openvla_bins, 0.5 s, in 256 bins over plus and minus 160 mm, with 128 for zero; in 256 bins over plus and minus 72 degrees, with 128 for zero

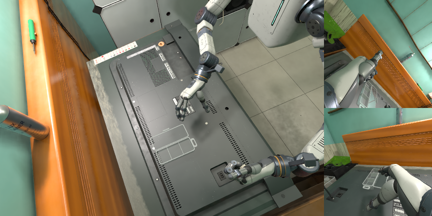R 133 25 786, 20 94 27, -94 27 -22, 96, tips 15 -12 123, 21 106 124, 4 106 125, -13 107 122, -28 104 102. L 187 147 583, -81 -48 35, 57 -79 24, 0, tips 66 -94 80, 22 -44 71, 5 -44 71, -11 -41 69, -29 -44 71. Camera 917, -15 -41 -90

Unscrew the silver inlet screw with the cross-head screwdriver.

128 128 128 128 128 128 255 128 128 128 128 128 128 128 128 128 128 128 128 128 128 128 125 130 128 127 126 123 0 128 128 128 128 128 128 128 128 128 128 128 128 128 128 128
